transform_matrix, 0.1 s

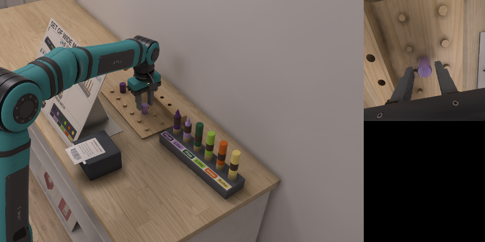R 687 272 50, 0 0 -100, -100 -2 0, 38. Base. Camera 61 -710 971, 48 59 -65, 80 -60 5
matrix: 0.024 -1.000 0.001 0.687 -1.000 -0.024 0.001 0.272 -0.001 -0.001 -1.000 0.050; gripper: 0.038
base: 0.000 0.000 0.000

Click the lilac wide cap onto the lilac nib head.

matrix: 0.025 -1.000 0.000 0.687 -1.000 -0.025 0.001 0.272 -0.001 0.000 -1.000 0.050; gripper: 0.000
